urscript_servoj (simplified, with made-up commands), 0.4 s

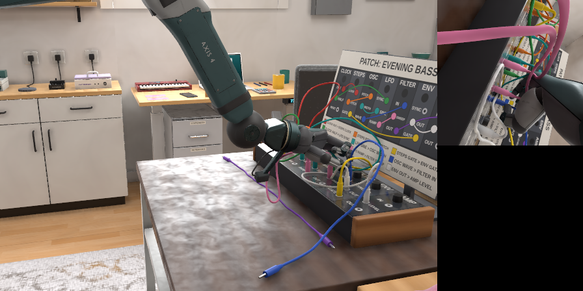R joints 25 69 83 -48 -72, 729 -345 906, 42 -83 -38, 91 41 10, 7, tips 18 32 106, 17 65 108, 6 44 74. Torso joints 705. Camera -11 -821 1188, 61 75 -28, 77 -63 -1
servoj([0.4396, 1.2047, 1.4420, -0.8348, -1.2494])
rq_move(235)
set_thumb([0.018, 0.032, 0.106])
set_index([0.017, 0.065, 0.108])
set_middle([0.006, 0.044, 0.074])
set_torso([0.705])

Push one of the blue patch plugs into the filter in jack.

servoj([0.4427, 1.2037, 1.4449, -0.8413, -1.2512])
rq_move(234)
set_index([0.017, 0.063, 0.107])
